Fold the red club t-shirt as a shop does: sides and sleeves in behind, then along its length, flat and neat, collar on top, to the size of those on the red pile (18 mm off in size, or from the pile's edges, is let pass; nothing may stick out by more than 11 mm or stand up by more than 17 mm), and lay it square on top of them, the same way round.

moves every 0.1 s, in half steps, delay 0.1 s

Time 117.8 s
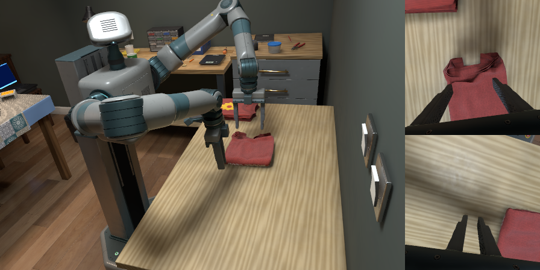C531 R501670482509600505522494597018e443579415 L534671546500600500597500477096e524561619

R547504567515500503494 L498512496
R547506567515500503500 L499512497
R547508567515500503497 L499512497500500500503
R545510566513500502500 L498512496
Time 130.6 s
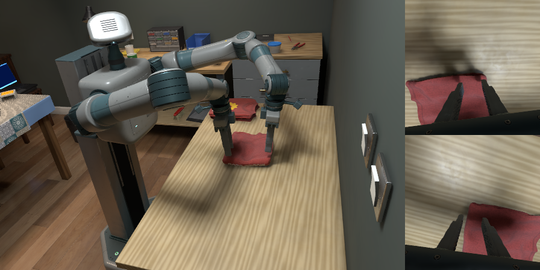C531 R509676512510599498523500597044e468576443 L547675509490599502478500402044e536593590

L486504478
L486504481
L485504483
L486504486
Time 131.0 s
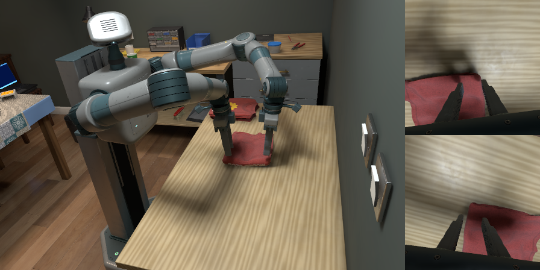C531 R509676512510599498523500597044e468576443 L545676505490599502478500402044e536593586

L489502491
hold
L497498498
hold
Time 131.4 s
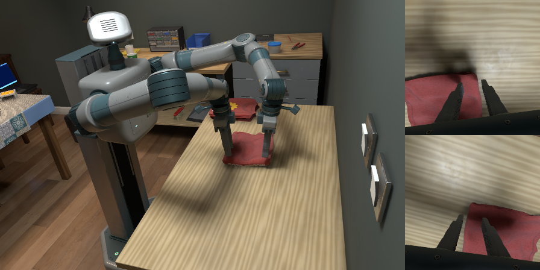C531 R509676511510599498523500597044e468576443 L543676504490599502478500402044e535594585

hold
R497504501 L497502501
R497508501 L497508501
R496514502497500501500 L497512501497500501500
R497516501 L497516501
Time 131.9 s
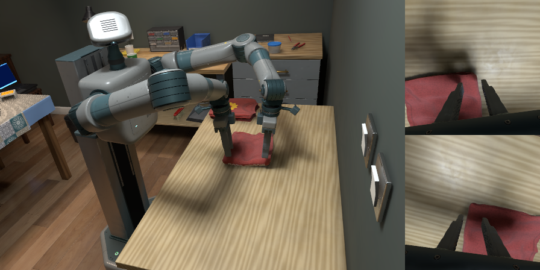C531 R509677512510599498523500597044e468576443 L543677503490599502478500402044e535594584

R499518502 L499518502
R497520501497500501500 L499522502497500501500
R497524501494500501500 L497524501497500501500
R497524501 L497524501496500499503
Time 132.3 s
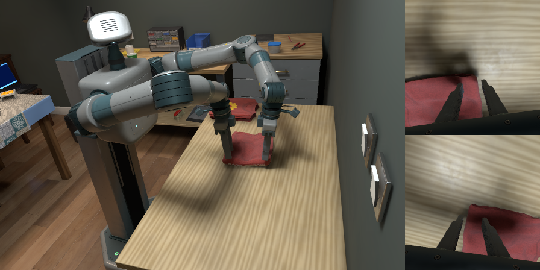C531 R508680512510599496523501597044e470577444 L543680503489599501478498402044e536596585

R497526501 L497524501494500501500
R497524501496500499500 L497524501
R497524501 L497524501
R497524501497500501500 L498524499496500499500
